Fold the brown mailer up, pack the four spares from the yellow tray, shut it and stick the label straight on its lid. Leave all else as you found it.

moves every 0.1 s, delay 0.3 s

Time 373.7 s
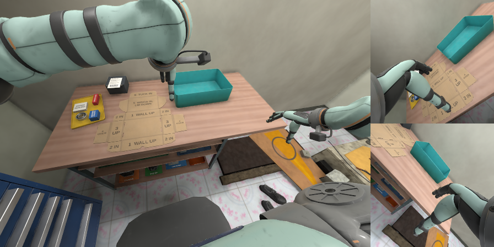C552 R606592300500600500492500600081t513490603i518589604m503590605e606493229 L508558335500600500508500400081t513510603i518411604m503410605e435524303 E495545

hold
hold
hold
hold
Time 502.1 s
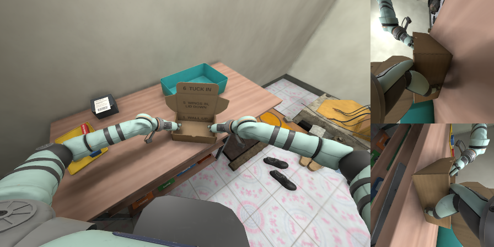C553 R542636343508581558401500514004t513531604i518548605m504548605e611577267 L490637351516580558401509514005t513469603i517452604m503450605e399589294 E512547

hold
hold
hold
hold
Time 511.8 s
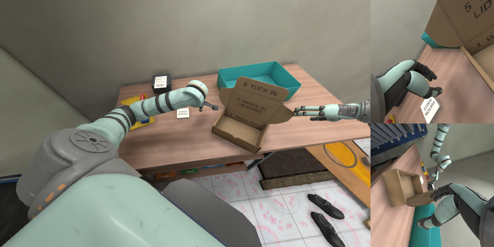C555 R603596321481584550406469516060t513503604i518575606m504576605e618566227 L511616355500600502475502403023t513477605i517444606m504438605e432592326 E533550

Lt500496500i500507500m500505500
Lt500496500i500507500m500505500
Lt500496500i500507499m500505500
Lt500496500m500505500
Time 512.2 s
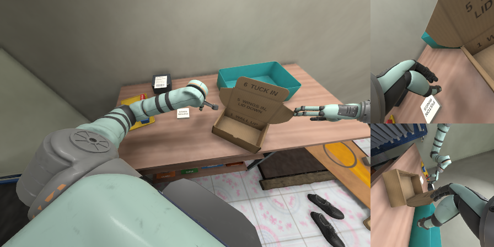C555 R603596321480584550406469516060t513503604i518575606m504576605e618566227 L511616355501600502475502403010t513471605i518452606m504445605e432592326 E533550

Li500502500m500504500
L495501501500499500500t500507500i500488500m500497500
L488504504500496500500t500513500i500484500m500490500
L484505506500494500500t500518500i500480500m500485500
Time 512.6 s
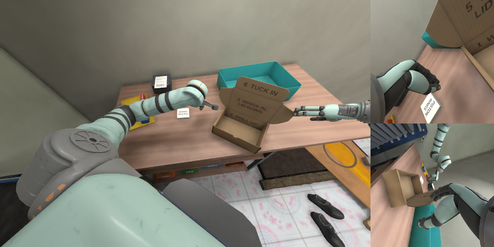C555 R603596321480584550406469516060t513503604i518575606m504576605e618566227 L511616355501600502475502403002t513468605i518457606m504450606e432592326 E533550

L482506506500494500500t500519500i500479500m500483500
L482507507500494500500t500519500i500480500m500482500
L482508507500494500500t500519499i500481499m500482499
L483509506500494500500t500518499i500485500m500483500
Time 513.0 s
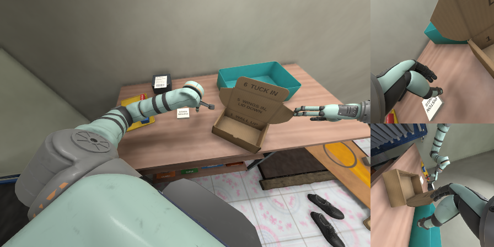C555 R603596321480584550406469516060t513503604i518575606m504576605e618566227 L504619358501600502483502401042t513487605i518433606m504433606e428592324 E533550

L483510506500494500500t500513499i500490500
L484510506500495500500i500494499m500494500
L484510506500495501500
L485511505500495501500
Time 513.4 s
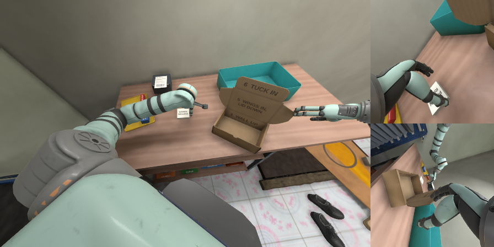C555 R603596321480584550406469516060t513503604i518575606m504576605e618566227 L498623361501600502491502400079t513507604i518415606m504415606e422592322 E533550

L486512505501495500500
L486513505500495500500
L487511504500496500500
L491507503500497500500
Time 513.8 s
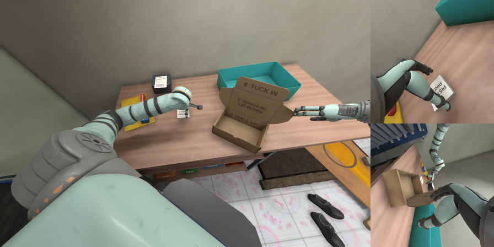C555 R603596321480584550406469516060t513503604i518575606m504576605e618566227 L491629364500600502499502400081t513509604i518416606m504413605e418593319 E533550

L496502501
hold
hold
L500503498t500495501i500500499m500503500
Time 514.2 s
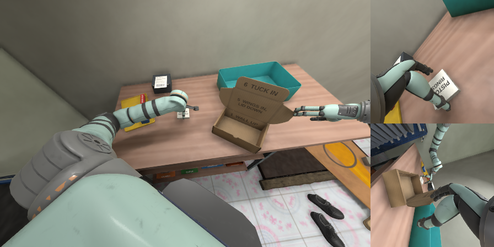C555 R603596321481584550406469516060t513503604i518575606m504576605e619566227 L487633366500600501503501400081t513509604i518416606m504413605e416593318 E533550

L500508498t500493501i500502500m500504500
L500510499501500500500m500505500
L500509499t500496500i500499499m500505500
L500505499t500497500m500505500
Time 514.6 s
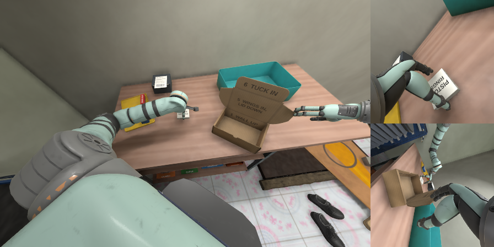C555 R603596321480584550406469516060t513503604i518575606m504576605e618566227 L487635365500600502503502400073t513503605i517419607m504416605e416594317 E533550

Lt500501500i500493498m500505500
Lm500505500
Lm500505500
Lt500496501i500498500m500501500
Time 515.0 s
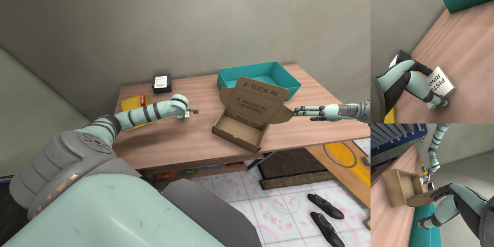C555 R603596321480584550406469516060t513503604i518575606m504576605e618566227 L487638365500600502503502400070t513502605i517418606m504422605e417595316 E533550

Lt500487501i500504501m500502500
Lt500479501i500510502m500504500
Lt500481500i500510502m500507499
Li500508501m500510499
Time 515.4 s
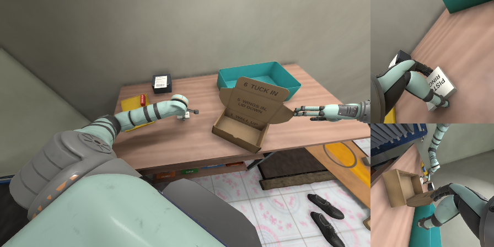C555 R603596321480584550406469516060t513503604i518575606m504576605e618566227 L487638365500600502503502400067t513499605i517418606m504422605e417595316 E533550

Lm500511499
hold
L499496499t500484500
L499486499e499493505
L500475499500501500500
L504466497500502500500
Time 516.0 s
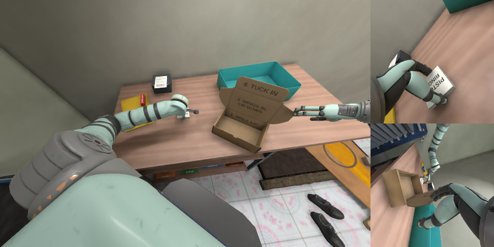C555 R603596321480584550406469516060t513503604i518575606m504576605e618566227 L487638365500600502503502400064t513498605i517421607m503422605e417595316 E533550

L510462495500504499500
L523469491499510500500
L537479486500515500500
L549484480500519500500
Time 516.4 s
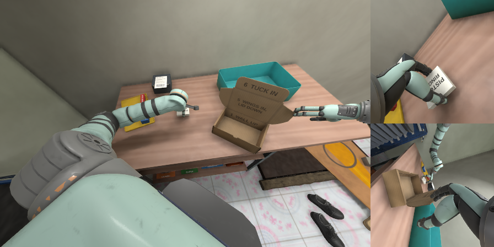C555 R603596321480584550406469516060t513503604i518575606m504576605e619567227 L490624364501600502500502400064t513498605i517421607m503422605e417591320 E533550

L557486476500521500500
L559489473500519500500
L558491471500515499500
L558494468500512499500e551504504
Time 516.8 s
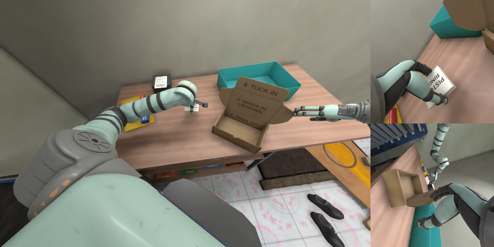C555 R603596321481584550406469516060t513503604i518575606m504576605e618566227 L507618358500600502476502403064t513498605i517421607m503422605e431592325 E533550

L557497466500509500500e553503500
L556499466500507500500e554502494
L555499466500506499500t499483500e553500490
L553499466499505499500e551497488
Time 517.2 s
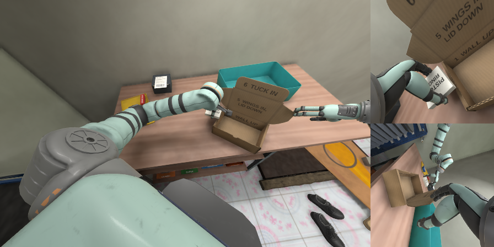C555 R603596321481584550406469516060t513503604i518575606m504576605e618566227 L533615345500600502456502410064t513498605i517421607m503422605e454593327 E533550

L549500469500505499500e546494487
L539504476500504499500e535494488
L527510483500503499500
L514522491
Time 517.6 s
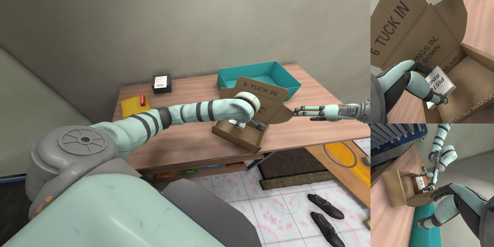C555 R603596321480584550406469516060t513503604i518575606m504576605e618566227 L560615329500600502447502415064t513498605i517421607m503422605e476592322 E533550

L504533497
L499535500
L498531500
L498522500
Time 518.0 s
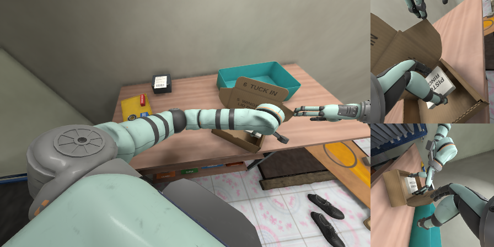C555 R603596321480584550406469516060t513503604i518575606m504576605e618566228 L568623324500600502445502417064t513498605i517421607m503422605e482593318 E533550

L498513499
L498505499
Le500497503
hold
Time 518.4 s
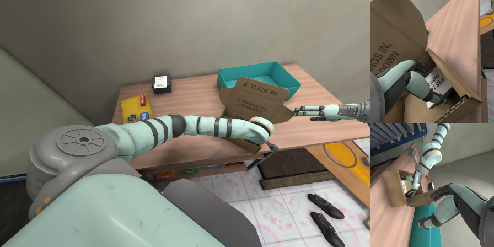C555 R603596321480584550406469516060t513503604i518575606m504576605e618566227 L568636324501600502445502417064t513498605i517421607m503422605e481596316 E533550

hold
L499498500
hold
Lt500492500i500503500m500505500
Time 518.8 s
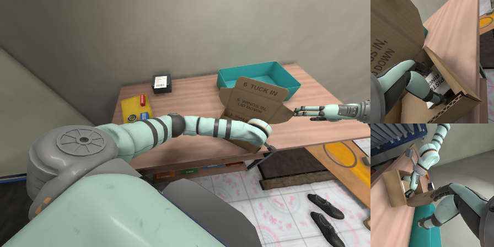C555 R603596321480584550406469516060t513503604i518575606m504576605e618566227 L568637324501600502445502417064t513498605i517421607m503422605e480596316 E533550

Lt499500500i500501500m500501500
Lt500501500i500499500m500499500
hold
L499491500
L499478500
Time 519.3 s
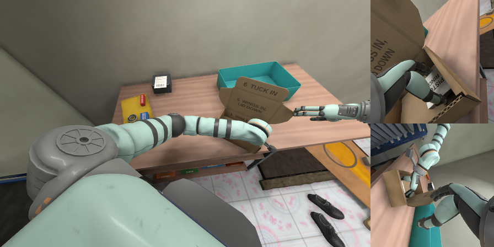C555 R603596321480584550406469516060t513503604i518575606m504576605e618566227 L568637324501600502445502417067t512500605i517421607m503421605e481596316 E533550

L498465500t500498500m500501500
L497455500t500497500i500501500
L491458503e501490509
L481472510500499500500t500497501e490494511
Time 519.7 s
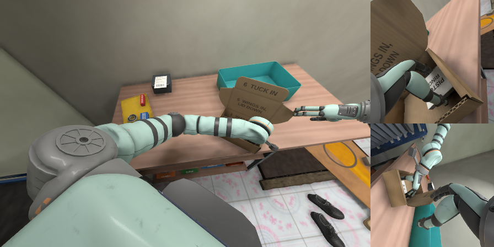C555 R603596321480584550406469516060t513503604i518575606m504576605e618566227 L568630324501600502445502417068t513501605i517420607m503421605e481594317 E533550

L468485518500497500500i500501501m500502500e476501512
L454493526500496500500t500497501e461504514
L446498531500495500500i500502501e452504514
L442499533500494500500t500496500e447501512
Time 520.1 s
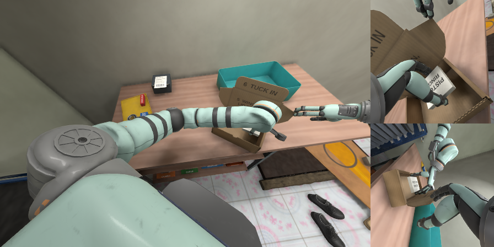C555 R603596321480584550406469516060t513503604i518575606m504576605e618566228 L562616327501600502446502416067t513500605i517420606m503421605e476592322 E533550

L440499533500494501500t500498500i500498499
L440499532500495501500t500491501i500502500m500504500
L439499529500494501500t501484501i500507501m500506500
L436500524500494501500t501486501i500506501
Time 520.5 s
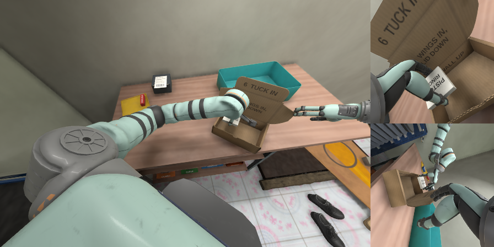C555 R603596321480584550406469516060t513503604i518575606m504576605e618566227 L539615341502600502453503412067t513500605i517420607m503421605e453593327 E533550

L435502517500494500500i500504501
L433503510500493500500t500489501i500503501m500503500
L432503506500492501500t500490501i500502500
L433503504500492501500i500502500
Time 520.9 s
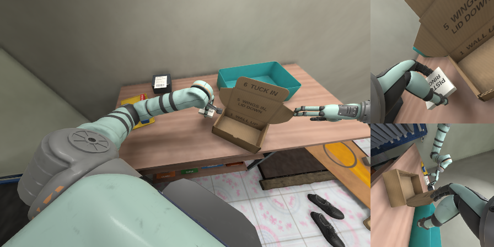C555 R603596321480584550406469516060t513503604i518575606m504576605e618566227 L512615353501600502460502408065t513500605i518421607m503423605e425589325 E533550

L433504503500493500500
L433504503500493501500t500488501i500503501m500504500
L433504503500493501500t500487501i500504501
L433504503500493500500
